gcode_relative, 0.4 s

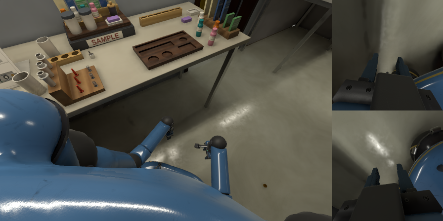R 364 -169 370, -1 0 -100, -94 -35 1, 44. L 430 120 306, 0 0 -100, -71 -71 0, 44. Base. Head 18 58. Camera 97 21 1228, 50 16 -85, 31 -95 0

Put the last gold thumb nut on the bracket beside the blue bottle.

T2 G91 G1 X0.3 Y-0.1 Z0.2
M100 (base) 17.9 -49.4 -11.1
